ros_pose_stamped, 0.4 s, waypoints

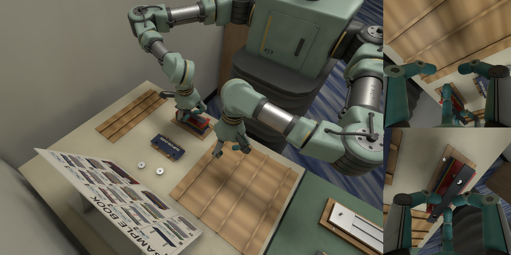R 368 -182 72, -22 -1 -98, -97 -5 22, 21, tips 0 -20 133, 14 10 131, -15 10 131. L 433 27 102, 0 0 -100, 100 5 0, 43, tips 0 30 132, 25 -15 132, -25 -15 133. Base. Camera 820 204 708, -49 -41 -77, -65 76 1
right_pose: {position: {x: 0.3678, y: -0.1822, z: 0.0722}, orientation: {x: 0.720, y: -0.685, z: -0.076, w: 0.080}}
right_gripper: {position: 0.0209}
right_thumb: {thumb_x: 0.0000, thumb_y: -0.0200, thumb_z: 0.1330}
right_index: {index_x: 0.0143, index_y: 0.0100, index_z: 0.1309}
right_middle: {middle_x: -0.0148, middle_y: 0.0099, middle_z: 0.1315}
left_pose: {position: {x: 0.4329, y: 0.0265, z: 0.1023}, orientation: {x: 0.689, y: 0.725, z: 0.001, w: 0.001}}
left_gripper: {position: 0.0434}
left_thumb: {thumb_x: 0.0000, thumb_y: 0.0302, thumb_z: 0.1322}
left_index: {index_x: 0.0255, index_y: -0.0148, index_z: 0.1323}
left_middle: {middle_x: -0.0253, middle_y: -0.0149, middle_z: 0.1327}
base: {forward: 0.0000, left: 0.0000, turn_left: 0.000}

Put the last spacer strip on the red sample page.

right_pose: {position: {x: 0.3676, y: -0.1806, z: 0.0686}, orientation: {x: 0.716, y: -0.690, z: -0.093, w: 0.057}}
right_gripper: {position: 0.0067}
right_thumb: {thumb_x: 0.0000, thumb_y: -0.0157, thumb_z: 0.1308}
right_index: {index_x: 0.0122, index_y: 0.0075, index_z: 0.1294}
right_middle: {middle_x: -0.0121, middle_y: 0.0067, middle_z: 0.1295}
left_pose: {position: {x: 0.4332, y: 0.0272, z: 0.1021}, orientation: {x: 0.689, y: 0.725, z: 0.001, w: 0.001}}
left_gripper: {position: 0.0428}
left_index: {index_x: 0.0250, index_y: -0.0150, index_z: 0.1325}
left_middle: {middle_x: -0.0256, middle_y: -0.0150, middle_z: 0.1329}
